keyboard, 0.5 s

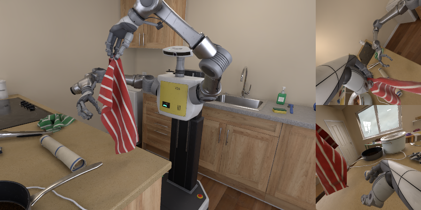R -311 323 909, 67 63 -39, -51 1 -86, 43, tips 14 21 134, 25 80 136, 7 80 135, -11 82 131. L -162 29 749, -29 92 -25, 72 4 -70, 0, tips 18 -45 133, 24 -61 135, 6 -59 134, -11 -56 132. Base. Camera 1400, 1 28 96, 100 -4 0

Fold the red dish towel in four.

R> d8 f8 s12 k4 q1 l6 L> r1 s3 k5 e12 l2
